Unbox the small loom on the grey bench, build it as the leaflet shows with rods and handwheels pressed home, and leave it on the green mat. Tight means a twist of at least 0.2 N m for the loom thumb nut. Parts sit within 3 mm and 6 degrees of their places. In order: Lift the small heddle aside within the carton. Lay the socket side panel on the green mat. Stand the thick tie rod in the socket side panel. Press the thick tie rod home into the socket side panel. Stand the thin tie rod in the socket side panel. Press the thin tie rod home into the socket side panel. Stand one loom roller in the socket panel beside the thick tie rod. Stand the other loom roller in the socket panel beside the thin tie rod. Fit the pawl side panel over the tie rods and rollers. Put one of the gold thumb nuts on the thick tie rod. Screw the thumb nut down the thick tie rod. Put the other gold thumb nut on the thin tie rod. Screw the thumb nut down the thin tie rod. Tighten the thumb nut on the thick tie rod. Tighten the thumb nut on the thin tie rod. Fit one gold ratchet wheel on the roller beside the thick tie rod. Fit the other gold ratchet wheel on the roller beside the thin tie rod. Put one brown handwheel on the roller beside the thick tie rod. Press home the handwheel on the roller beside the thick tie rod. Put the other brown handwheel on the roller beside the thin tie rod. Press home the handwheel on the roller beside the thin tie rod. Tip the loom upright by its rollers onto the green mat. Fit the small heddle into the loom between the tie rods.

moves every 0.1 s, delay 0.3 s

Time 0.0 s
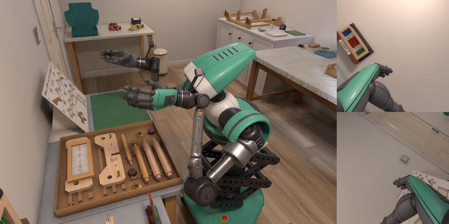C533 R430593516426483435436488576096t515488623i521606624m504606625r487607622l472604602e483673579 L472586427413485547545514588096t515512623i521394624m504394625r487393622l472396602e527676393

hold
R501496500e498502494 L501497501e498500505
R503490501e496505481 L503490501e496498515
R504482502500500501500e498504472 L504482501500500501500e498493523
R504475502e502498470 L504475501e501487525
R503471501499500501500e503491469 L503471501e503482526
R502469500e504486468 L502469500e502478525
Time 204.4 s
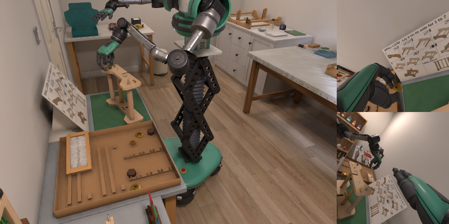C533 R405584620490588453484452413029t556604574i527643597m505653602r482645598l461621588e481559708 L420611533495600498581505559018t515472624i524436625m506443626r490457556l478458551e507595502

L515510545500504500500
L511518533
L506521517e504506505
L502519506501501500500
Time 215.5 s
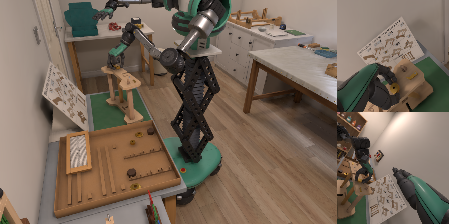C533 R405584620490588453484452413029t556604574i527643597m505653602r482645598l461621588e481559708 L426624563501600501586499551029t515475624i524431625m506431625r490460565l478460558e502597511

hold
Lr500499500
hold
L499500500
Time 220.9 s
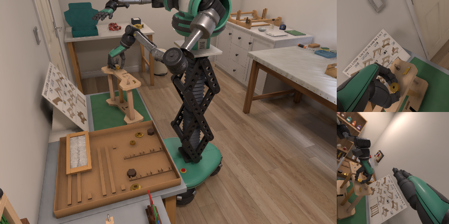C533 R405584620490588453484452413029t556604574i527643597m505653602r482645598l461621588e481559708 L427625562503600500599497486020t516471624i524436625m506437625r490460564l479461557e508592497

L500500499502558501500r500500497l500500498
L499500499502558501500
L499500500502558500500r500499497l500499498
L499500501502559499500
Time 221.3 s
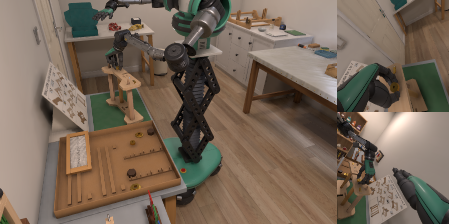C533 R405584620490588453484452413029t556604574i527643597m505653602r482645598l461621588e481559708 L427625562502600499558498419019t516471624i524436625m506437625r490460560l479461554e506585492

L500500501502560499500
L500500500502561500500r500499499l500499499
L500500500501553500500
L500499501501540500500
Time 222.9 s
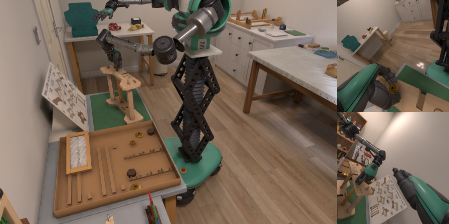C533 R405584620490588453484452413029t556604574i527643597m505653602r482645598l461621588e481559708 L427625562502600500515499401027t516474624i524432626m506433625r490459557l478459552e499582498

L500500500499443500500
L500500500499441500500m500502499
L499499499499440500500
L499499500499439500500m500503499
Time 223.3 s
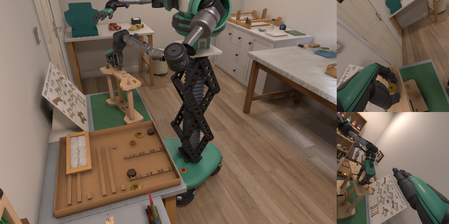C533 R405584620490588453484452414029t556604574i527643597m505653602r482645598l461621588e481558708 L427625562503600500581498442027t516474624i524432625m507431625r490459557l478459552e509588493

L500499500498442500500
L500500501498450500500m500501500e480509535
L500500500498462500500
L500500500499479499500
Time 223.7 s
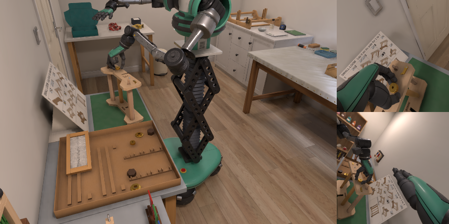C533 R405584620490588453484452413029t556604574i527643597m505653602r482645598l461621588e481559708 L427625562502600502598498520026t516474624i524432626m507433624r490459557l478459552e506595503

L501500500499493499500i500499500m500499501r500501501l500501501
Lt500501500r500500502
Lm500499500r500500502l500501502
Lt499501500r500500502l501501504
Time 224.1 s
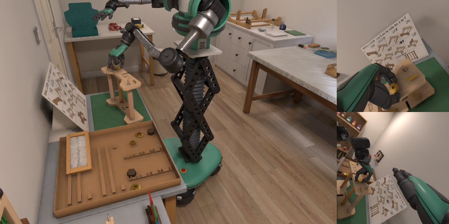C533 R405584620490588453484452413029t556604574i527643597m505653602r482645598l461621588e481559708 L427625562502600501585498553026t516474624i524432626m507433625r490459557l478459552e502596511

L500500499i499500500r500500502l501501503
L501500497m500499500r500500502
L501500496r500500502l500500502
L502500497500501499500r500500502
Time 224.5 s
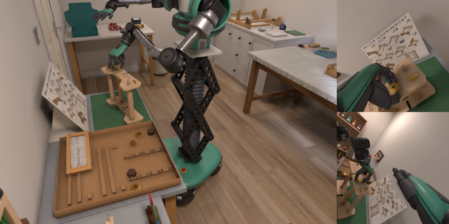C533 R405584620490588453484452413029t556604574i527643597m505653602r482645598l461621588e481559708 L427625562502600500585498552028t515474624i524431626m507432625r490459560l479461555e502596511

L501500498r500500502l500500502
Lr500500502l500500502
Lr500500502
Lr500500502
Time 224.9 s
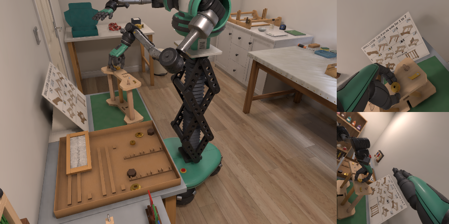C533 R405584620490588453484452413029t556604574i527643597m505653602r482645598l461621588e481559708 L428625561503600500586498552029t515475624i524431626m507431625r490459563l478461557e502596510

L500499500t500497500i500505500m500504500r500500502l501500501
L500499500501501501500t500496500i500506500m500505500
L500499500501506501500i500506500m500505500
L500499500501517501500t500499500i500502499m499500500
L500499500500531500500t500494499i499504499m499501499r500500499l500500499
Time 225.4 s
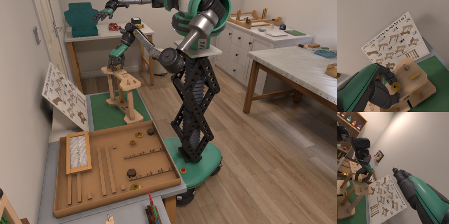C533 R405584620490588453484452413029t556604574i527643597m505653602r482645598l461621588e481559708 L428625561502600501586498551024t515473624i524434626m507434625r490460566l479461560e502596510

L501500500501545500500t501489497i499506498m500503498r500500497l500500497e515487465
L501500500501555500500t501487496i499507498m500505498
L501500499502559501500t501487497i499510498m500505499r499500497l501500497
L501499499502560501500i499511497r499500497
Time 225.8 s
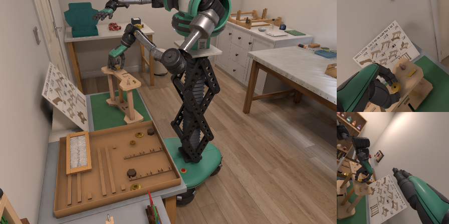C533 R405584620490588453484452414029t556604574i527643597m505653602r482645598l461621588e481559708 L427625561503600500599497515021t515471624i523435626m506437624r491460565l479461558e506594501

L500500500502559501500r500500497l501499498
L500500500502558500500r500500497l500500498
L500500499502557500500
L500500499502557500500r500499497l500500498
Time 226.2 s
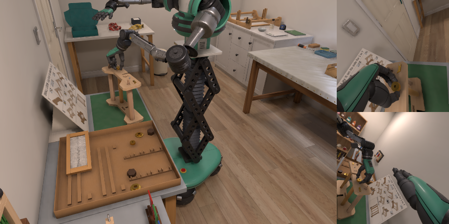C533 R405584620490588453484452413029t556604574i527643597m505653602r482645598l461621588e481559708 L427625561502600500578498437019t516470624i524435626m506439624r490460561l479461555e509586491

L500500500502559500500
L500500500502560500500
L500500500502560501500r500499499l500499499
L500500500501557501500
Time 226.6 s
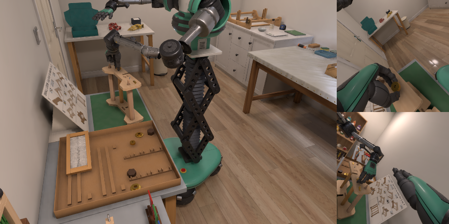C533 R405584620490588453484452413029t556604574i527643597m505653602r482645598l461621588e481559708 L427625561502600500510500400018t515470624i524435626m506439624r490459558l479460553e499582497

L500500500501545500500t501491497i498509497m500502499r499499499l500499499
L500500499500531500500t501495499i499506499m500501500r500499499
L501500499500517500500t500498500i500502500m500501500r500501500
Lt500501500i500499500m500499500r500501501l500501501
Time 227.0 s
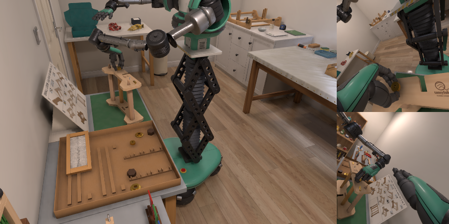C533 R405584620490588453484452413029t556604574i527643597m505653602r482645598l461621588e481559708 L427625561502600501438502422018t515470624i524435626m506439624r490458557l478459552e485575514

L501500499500493500500i500499500m500499500
L500500499499479500500t500501500i500498500m500498500
L500500499499461500500t500502500i500497500m500497500e522514464
L501500499499448500500t500503500m500497500
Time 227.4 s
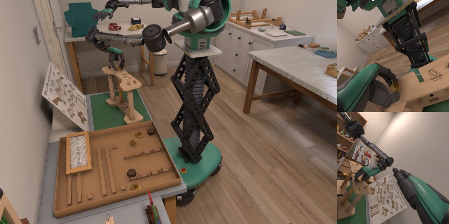C533 R405584620490588453484452413029t556604574i527643597m505653602r482645598l461621588e481559708 L427625561502600501429502429022t515472624i524433626m506437625r490459557l478460552e483573517

L501499499499441500500i500498500
L501500499500440500500t500501500i500498500
L501499500500441500500
L501500501500442500500m500500499
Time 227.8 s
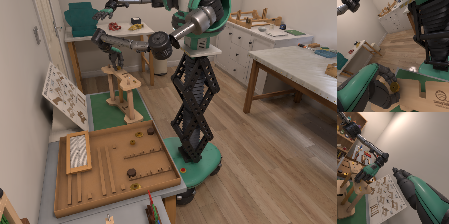C533 R405584620490588453484452414029t556604574i527643597m505653602r482645598l461621588e481558708 L427625561502600500486500401027t515475624i524431626m506434625r490459557l478460552e494580502

L501500502500443500500e526514486
L501500501500443500500m500501499
L500499500499442500500
L499499499499440500500m500503500
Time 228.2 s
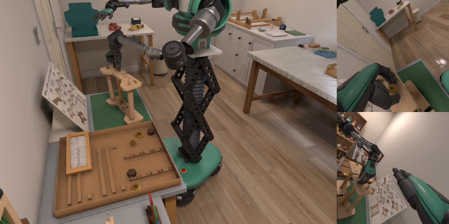C533 R405584620490588453484452414029t556604574i527643597m505653602r482645598l461621588e481559708 L427625561502600500562499422029t515475624i524430626m506432624r490459557l478460552e507585491

L499499500499440500500m500504500
L500500500499440499500m500504499
L500500500498446499500m500503499e480510536
L500500500498456499500
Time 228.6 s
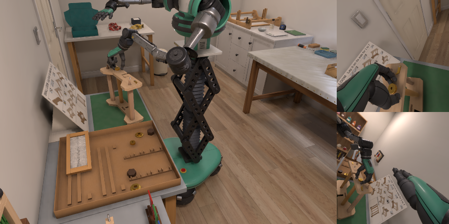C533 R405584620490588453484452413029t556604574i527643597m505653602r482645598l461621588e481559708 L427625561502600501600498492029t515475624i524429626m506432625r490459557l478460552e509592497

L500499500498473500500
Lm500499500
hold
L500500499500500499500
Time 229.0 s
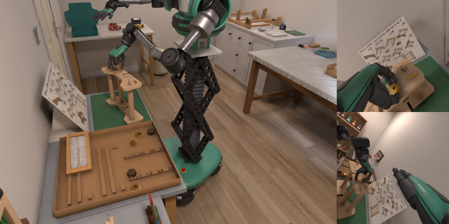C533 R405584620490588453484452413029t556604574i527643597m505653602r482645598l461621588e481558708 L427625561501600501586498551028t515475624i524429626m506435624r490459557l478460552e503596509

L500500500i500501500m500498501r500500502l501500502
Lm500498501r500502503l501502503
L501500499i500501499m500498501r500501506l501501505
L502500497500500499500
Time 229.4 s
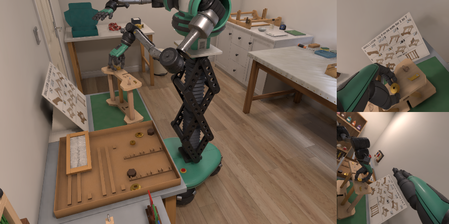C533 R405584620490588453484452413029t556604574i527643597m505653602r482645598l461621588e481558708 L428625561502600501585498552028t515475624i524430626m506434624r490459558l478460553e502596509

Ll500499503
L501500499r500500502l500500502
Li500501500r500500502
hold
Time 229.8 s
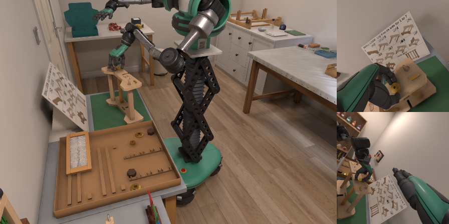C533 R405584620490588453484452413029t556604574i527643597m505653602r482645598l461621588e481558708 L428625560503600501585497552029t515475624i524431625m506432625r490460564l479461558e503596509

Lt500498500m500502500
L500500500499501500500t500495500i500504500m500505500
L501500500499504501500m500505500
L501500500500513501500t500501500i500504500m500504500
L501500499501525500500t500498500i499501500m500501500
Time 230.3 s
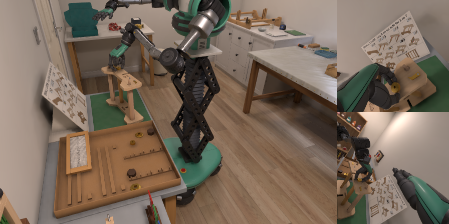C533 R405584620490588453484452413029t556604574i527643597m505653602r482645598l461621588e481558708 L428625560503600501585497552025t515473624i524432625m506434625r490460566l479461559e503596509

L501500499501540500500t501492498i499503499m500502499r500500499l500499499e514489467
L501500499501552500500t501486496i499505498m500504497r500500497l501500497
L501500500501558500500t501487496i499507498m500505498l501499497
L500500500502560500500t500488497i499509498r500500497
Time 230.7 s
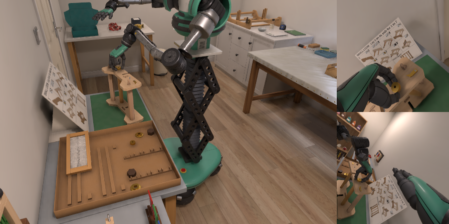C533 R405584620490588453484452414029t556604574i527643597m505653602r482645598l461621588e481559708 L428625560503600500598497522021t515471624i524434625m506438625r490460565l479461559e506594501

L500500500503559500500r500500497l501499498
L500500499503558500500i499508498l500500498
L500500499502558500500r500500497l500500498
L499500500502558500500
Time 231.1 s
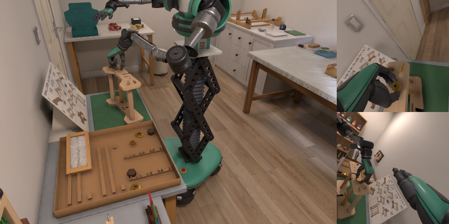C533 R405584620490588453484452413029t556604574i527643597m505653602r482645598l461621588e481559708 L428625560503600499583497444018t516469624i524434625m506440624r490460561l479460556e510586491

L500500500502558500500i499510498r500499497l500499498
L500500500502559500500
L500500499502560500500t499490497l500499498
L500500499501560500500t499494498i499508498m500501499r499499499
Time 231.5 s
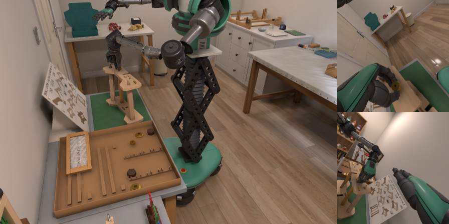C533 R405584620490588453484452413029t556604574i527643597m505653602r482645598l461621588e481559708 L428625560502600500517499402018t515469624i524433625m506439624r490460558l479460553e501582495

L501500499501551500500t500494498l500499499
L501500499500537500500i499507498r500499499
L501500498500522500500t501497499i500503499m500501500
L501500498500511500500t500500501i500499500m500500501r500501500l500501500
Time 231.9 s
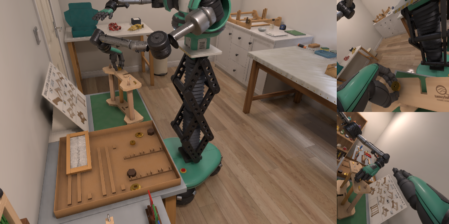C533 R405584620490588453484452413029t556604574i527643597m505653602r482645598l461621588e481559708 L428625561502600501442502419018t514469624i524434626m506438624r490459557l478459551e486576512

L501500498500498500500t500501500i500499500m500499500r500501501
L501500498499485500500t500501500i500498500m500498500
L501501498499468500500t500502500i500498500m500498500e518511469
L500500499499452500500t501503500i500497500m500497500
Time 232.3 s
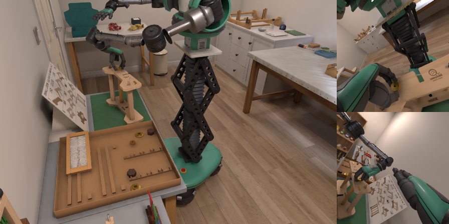C533 R405584620490588453484452414029t556604574i527643597m505653602r482645598l461621588e481559708 L428625561502600501427502431021t514470624i524432626m506437625r490459557l478459551e483573517

L501500499499442500500t501503500
L501500499499439500500i500497500
L501500500499439500500
L501500501500440501500m500501499e535507467
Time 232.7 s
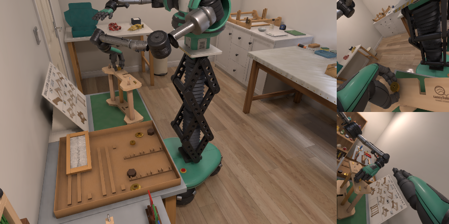C533 R405584620490588453484452414029t556604574i527643597m505653602r482645598l461621588e481559708 L428625560502600499477500403026t514473624i524430626m506433625r490459557l478459551e493579503

L501500501500442501500e531512479
L501500501500442501500
L500500500500441500500i500498501m500503499e516519503
L500500499499440501500m500505499
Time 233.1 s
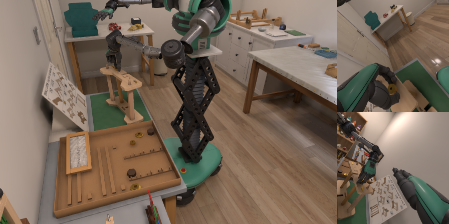C533 R405584620490588453484452414029t556604574i527643597m505653602r482645598l461621588e481559708 L428625560503600499555498416029t514474624i524429625m506431625r490459557l478459551e506584491

L500500499499439501500i500497501
L499500498499438501500m499507498
L500500498499443500500m499508498e482513533
L501500498499450500500m499509497
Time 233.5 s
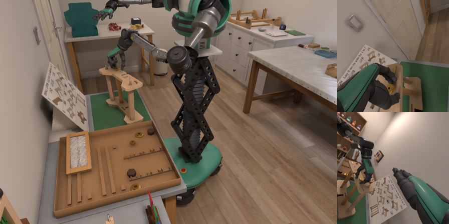C533 R405584620490588453484452414029t556604574i527643597m505653602r482645598l461621588e481559708 L428625561503600500598497483030t514474624i524429626m507429626r490459557l478459551e510591495

L502500499499465500500t501497500i499508499m499501499r500501509l501502508
L502500500499484500500m500497500
L501500500499504500500i500508499m500496501e500496495
L500500500500519500500t500500501i500501500m500498501e506493482
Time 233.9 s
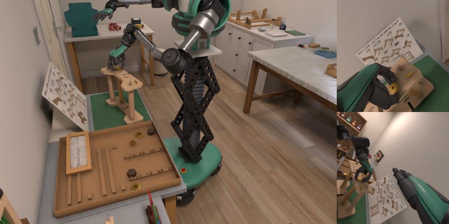C533 R405584620490588453484452413029t556604574i527643597m505653602r482645598l461621588e481559708 L428625560502600501588498548027t514473624i524429626m506434624r490460559l478460553e503596507

L500500500501534500500t500497499i500502499m500502500r500499500
L500500500501548500500t501490498i499505499m500505499r500500498l500499498
L501500500502557500500t501486496i499507498m500506498r500500497l501500497
L501500500502560500500r500500497l501499497
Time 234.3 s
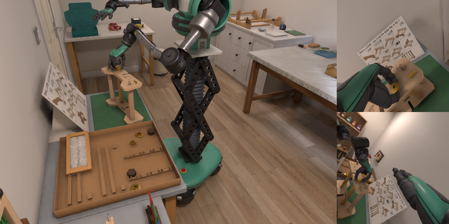C533 R405584620490588453484452414029t556604574i527643597m505653602r482645598l461621588e481559708 L428625560502600500596498528025t515473624i524434625m506431625r490460566l479461559e505594502

L500501499502559500500i499509498m500504499r500500497l501499498
L500501499502558500500r500500497l500500498
L500501499503558500500t499489497r500500497l500500498
L500501500503558500500r500500497l500500498
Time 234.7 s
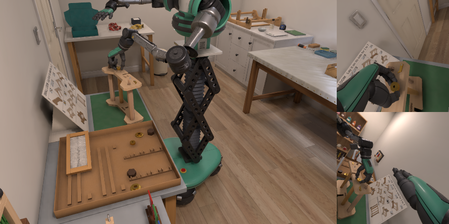C533 R405584620490588453484452413029t556604574i527643597m505653602r482645598l461621588e481559708 L428625560503600499587497451020t516470624i523434625m506435624r490460562l479460556e510587491

L499500500502558500500
L499500500502559500500t499488497r500499498l500499498
L499500500502560500500
L500500501501560500500
